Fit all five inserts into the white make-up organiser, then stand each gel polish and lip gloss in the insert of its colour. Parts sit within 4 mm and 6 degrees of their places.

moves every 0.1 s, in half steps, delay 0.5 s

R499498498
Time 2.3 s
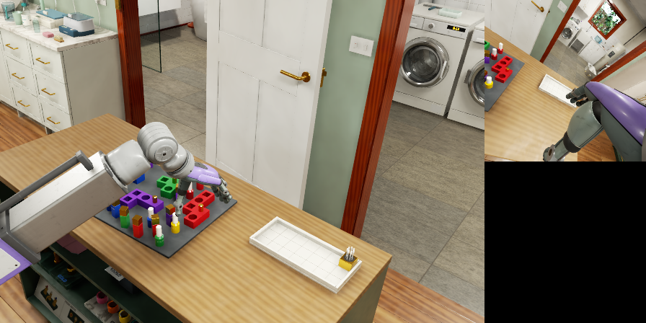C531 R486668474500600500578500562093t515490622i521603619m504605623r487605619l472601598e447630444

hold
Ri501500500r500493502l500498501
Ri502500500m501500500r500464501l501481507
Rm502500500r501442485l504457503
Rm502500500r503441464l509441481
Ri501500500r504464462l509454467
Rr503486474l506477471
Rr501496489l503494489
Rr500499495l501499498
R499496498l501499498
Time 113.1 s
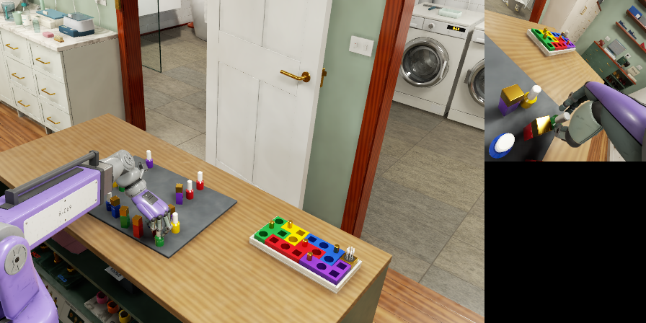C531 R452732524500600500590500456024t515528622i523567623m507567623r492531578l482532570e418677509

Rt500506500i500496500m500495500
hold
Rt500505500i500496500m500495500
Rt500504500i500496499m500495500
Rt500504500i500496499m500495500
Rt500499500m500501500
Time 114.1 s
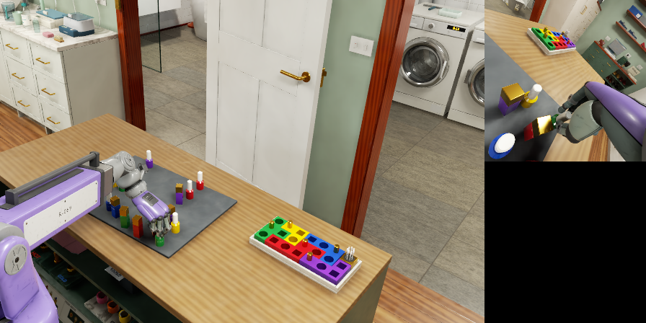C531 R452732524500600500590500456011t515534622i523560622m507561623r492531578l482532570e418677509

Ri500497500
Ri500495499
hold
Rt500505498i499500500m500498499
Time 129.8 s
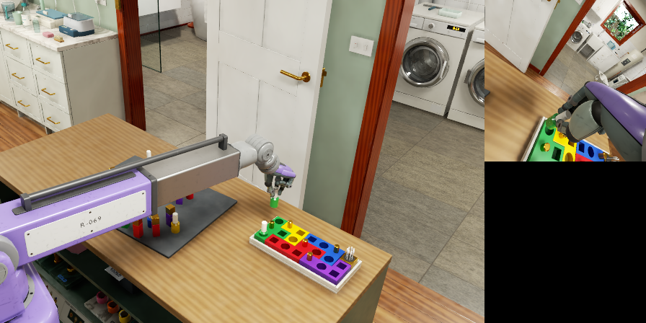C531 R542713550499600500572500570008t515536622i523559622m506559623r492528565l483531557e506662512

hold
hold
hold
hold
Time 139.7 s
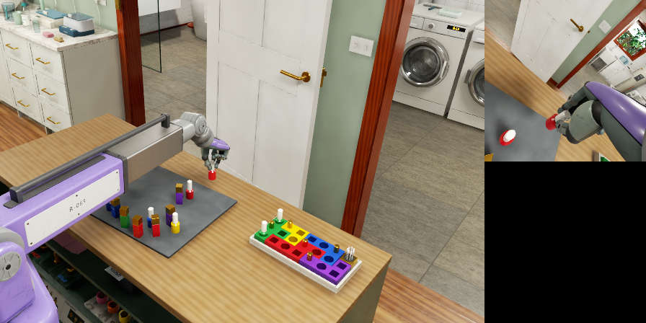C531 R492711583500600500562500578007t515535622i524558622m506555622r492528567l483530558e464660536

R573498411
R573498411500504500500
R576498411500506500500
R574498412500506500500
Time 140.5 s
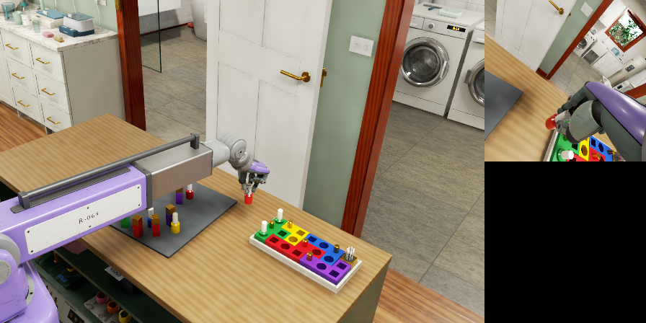C531 R523710547500600501568499574007t515535622i524558622m506555622r492528564l483531556e488659506

R557518433
R539520455499502498500
R519520475
R504512488
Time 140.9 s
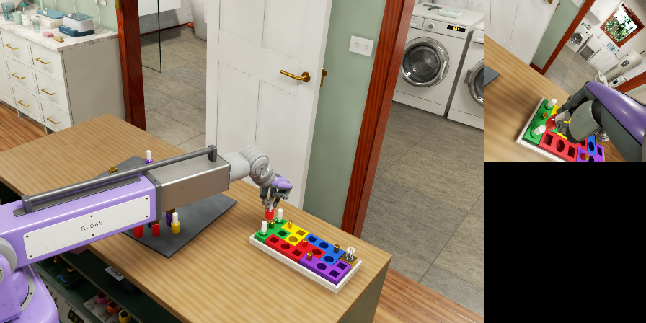C531 R538711529500600501571499571007t515535622i524558622m506555622r492528564l483531556e501660491

R499502496
hold
hold
hold
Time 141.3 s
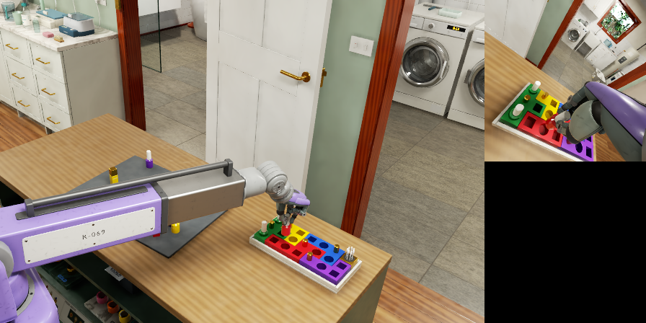C531 R547715519500600501572499569007t515535622i524558622m506555622r492528564l483531556e508663483

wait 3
R497496499
hold
hold
Ri498491498m500496498
hold
R501506497501502502500
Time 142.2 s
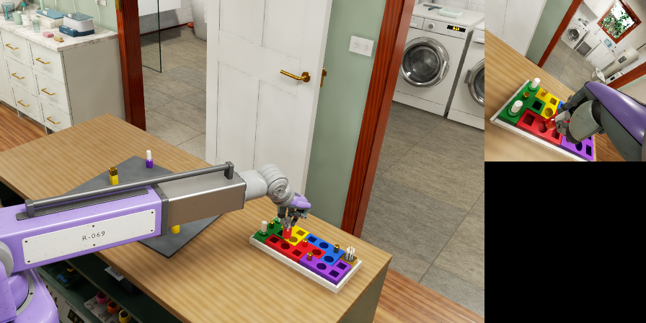C531 R547716519501600500572499569007t515535622i524558622m506555622r492528564l483531556e508664483

R501520497504502502500
R502534499
R502544499
R501548497
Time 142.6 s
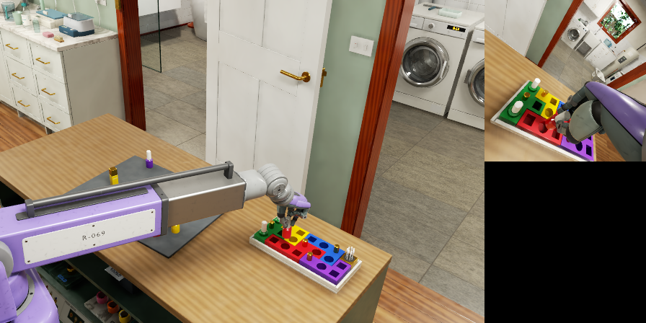C531 R547716519501600500572499569007t514535622i524558622m506555622r492528564l483531556e508664483

R499540498
R498534497
R499526498
R499518498
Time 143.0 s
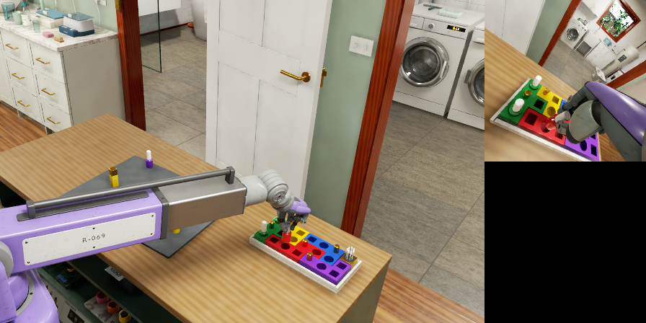C531 R547723519499600502573499569007t514535622i524558622m506555622r492528564l483531556e509670483

hold
hold
hold
Rt502511496i498493498m500497498
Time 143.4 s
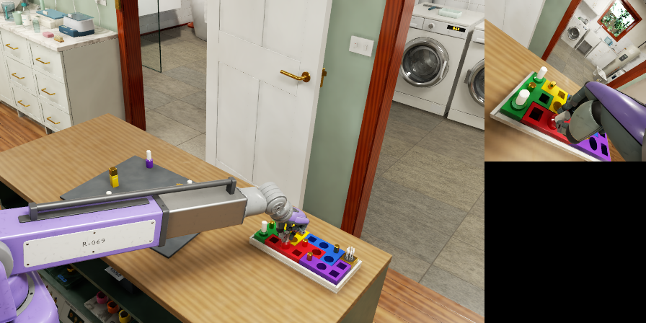C531 R547731519500600502573499569007t514535622i524558622m506555622r492528564l483531556e509677483

Rt501504499i499498500m500499500r500500499
Rt500499500i500501500m500501500r500500501
Rr499500500
Rt500499500m500501500r500500499
Ri500501500m500501500r500500499
Rt500497500i500503501m500503500
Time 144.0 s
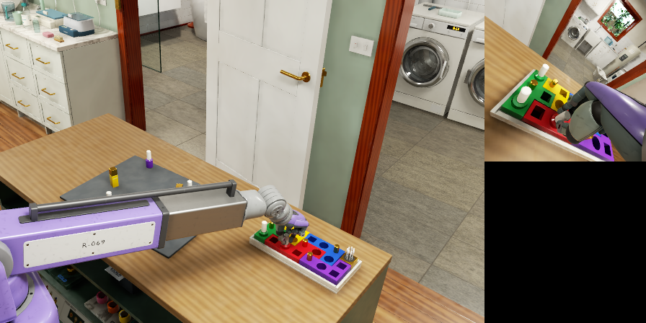C531 R547731519500600502573499569008t514534622i524558622m506556623r492528564l483531556e509677483

Rt500494500i500508501m500510500r500500503l500499504
Rt501495500i500508501m500510500r500499505l500500504
Rt501498500i500505500m500506500r499502508l500500506
Ri500501500r499501506l499501507
Rl500500506
R499496498r500501503l500500505
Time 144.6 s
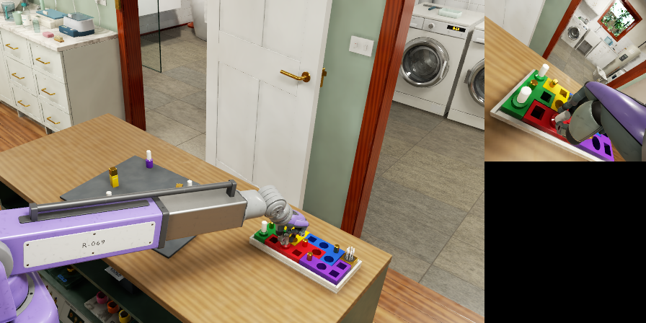C531 R547732519500600502573499569014t514531622i524561623m506559622r492528564l483531556e509677483

R499484498r500501503l500500504
R499466498
R493450500r500501502l500501502
R478442503500502500500l500501502
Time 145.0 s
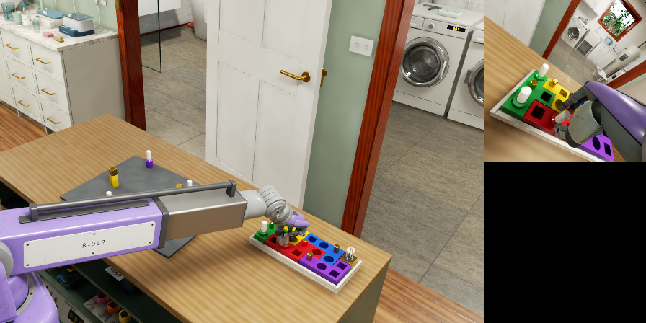C531 R547732519500600502573499569024t515528622i524568623m506567622r491529573l482531564e509677483

R447450511500508500500
R418468518500512500500
R398484524500514500500
R391494524500516500500
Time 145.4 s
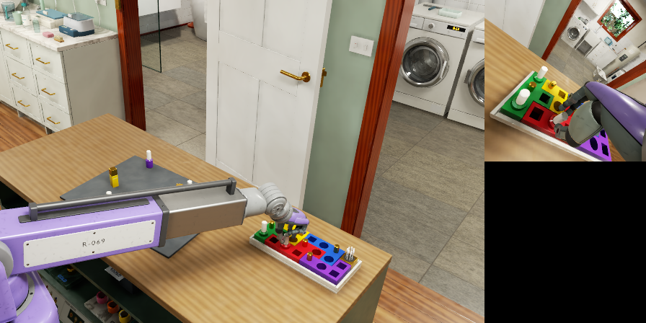C531 R547727519500600502573499569024t515528622i524567623m506567622r491530577l482531569e508672483

R390498525498516501500
R390498525498516501500
R388498527500516500500
R391498527501514502500
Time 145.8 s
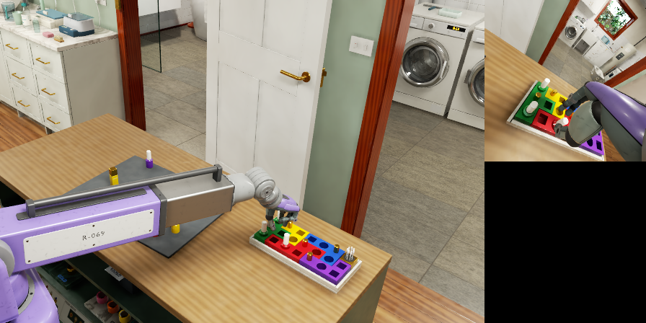C531 R535719522500600502577499564024t515528622i524567623m506567622r492531578l482532570e492666486

R391498527499514503500
R390498525498516501500
R390498525500516500500
R390498525501516502500
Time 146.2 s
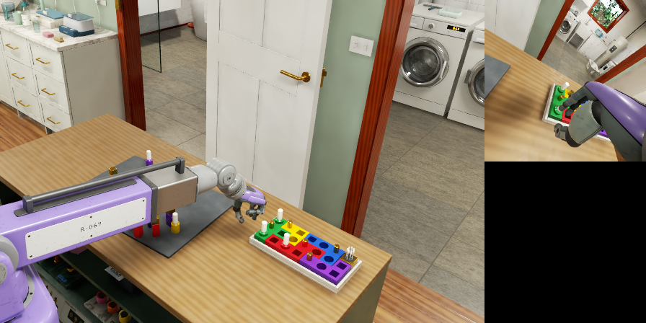C531 R512718528500600501584499554024t515528622i524567623m506567622r492531578l482532570e469666492

R391498527499516503500
R391498527498516501500
R392500526498514501500
R391500524499514503500
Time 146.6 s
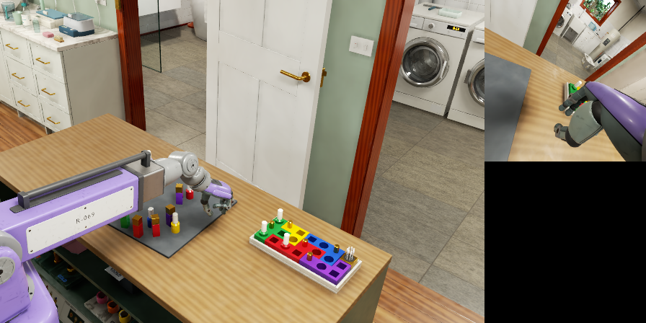C531 R488718534501600501589499545024t515528622i524567623m506567622r492531578l482532570e448666498

R400500523499514503500
R412502520499512503500
R438508515501508502500
R465510509500506500500
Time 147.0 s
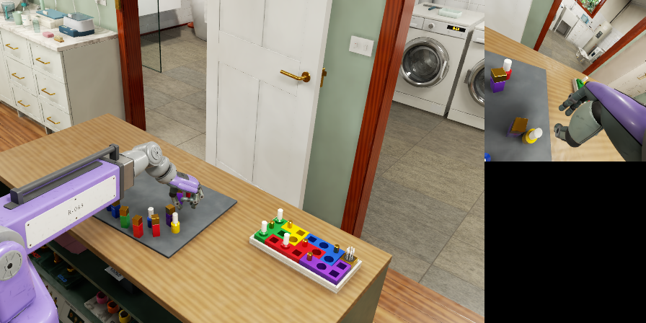C531 R465718540501600500594499534024t515528622i524567623m506567622r492531578l482532570e428665504

R485508503
hold
hold
hold
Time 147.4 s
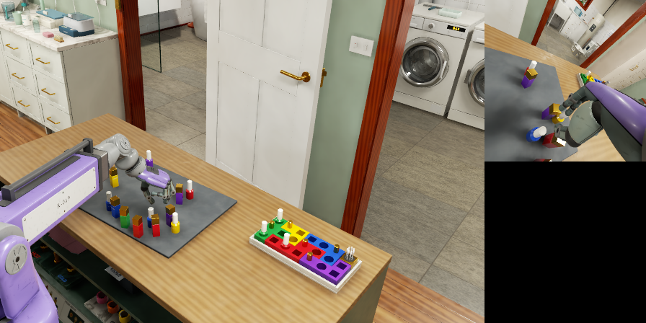C531 R445719544500600500597500525024t515528622i524567623m506567622r492531578l482532570e412666509

hold
hold
R503498498
hold
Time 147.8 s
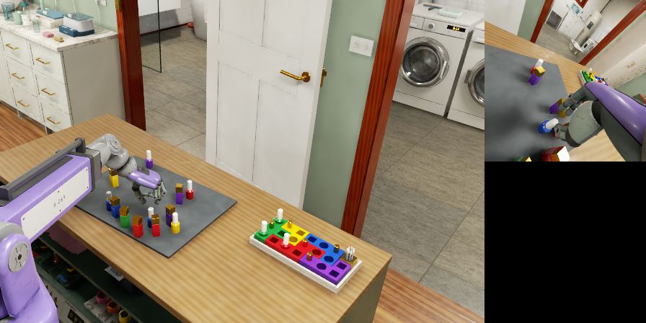C531 R442720545500600500597500523024t515528622i524567623m506567622r492531578l482532570e410667511

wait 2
R499514498
R499528498501498502500
R499542496
R499548496
R501542497
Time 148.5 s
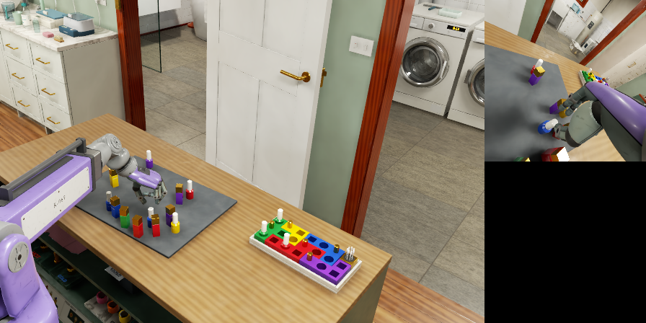C531 R442720545500600500597500523024t515528622i524567623m506567622r492531578l482532570e411667511

R501528497
R501512497
hold
hold
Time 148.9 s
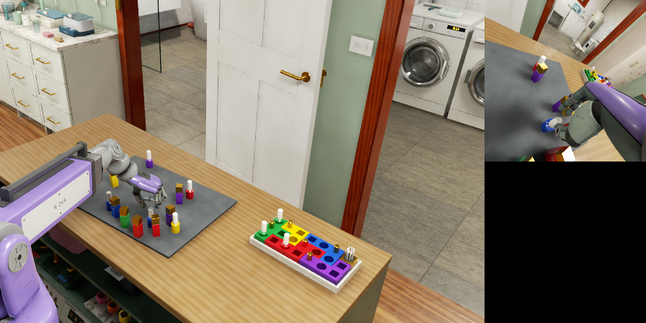C531 R442727545500600500597500524024t515528622i524567623m506567622r492531578l482532570e411673510

hold
Rt500504500i500494499m501498500
Rt500505500i500492499m501496500
Rt500505500
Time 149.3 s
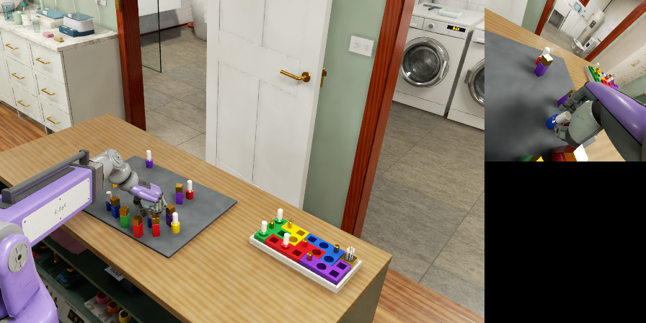C531 R442733545500600500597500524024t515528622i524567623m506567622r492531578l482532570e411677510

Rt500505500m500496501
Rt500504500i500497499m500496500
Rt500504500i500495499m500495500
Rt500499500i500502501m500494500
Rt501506498i499502501m499498499r500500499
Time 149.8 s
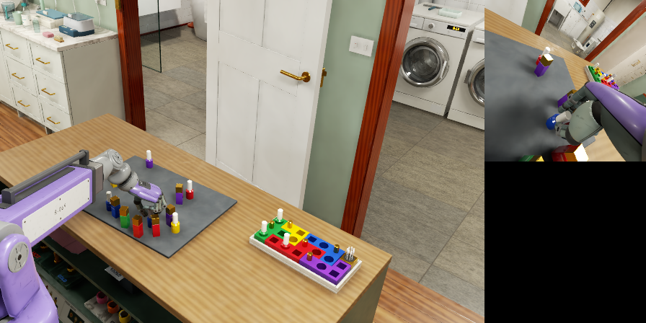C531 R442733545500600500597500524015t515532622i524560622m507564622r492531578l482532570e411677510

Rt501512495i499498499m499497497r500499496l501500497
Rt501510496i499498499l502499496
R502490499t500506498r500499496
R502476499t500506498i499496499m500495498r500499496l502500496
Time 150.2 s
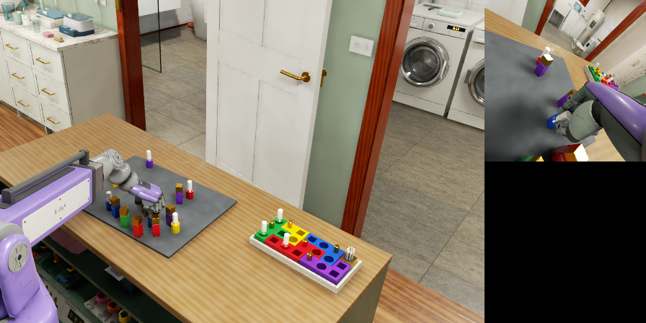C531 R442732545500600500597500524010t515534623i524559622m507560624r492531578l482532570e411677510

R501452497t500508497i499495499r500499496l501500496
R501426497r500499496l501499496
R514412496r500499496l501499496
R536418493t500509497m500494498r500499496
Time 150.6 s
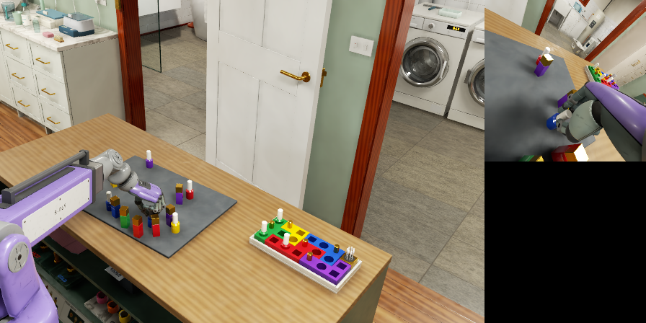C531 R442732545500600500597500524009t516537621i524561622m506561622r492530575l483531566e411676510

R564436488498498501500t500511496i499494499m500493498r500499496l500500498
R590458483498496501500t500512495m500493497r500500496l500501498
R607476480500496500500
R611490479502496499500r500500497l500501499
